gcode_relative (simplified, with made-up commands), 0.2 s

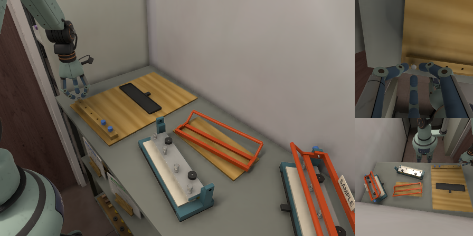R 310 378 71, -1 0 -100, -31 -95 0, 26, tips 0 -21 146, 18 11 147, -18 10 147. Base. Camera 97 -504 614, 50 59 -63, 77 -63 3

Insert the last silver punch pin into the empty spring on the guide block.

G91 G1 X0.1 Y0.0 Z-9.3 A0.0 B-0.4 C-0.3 S26.3
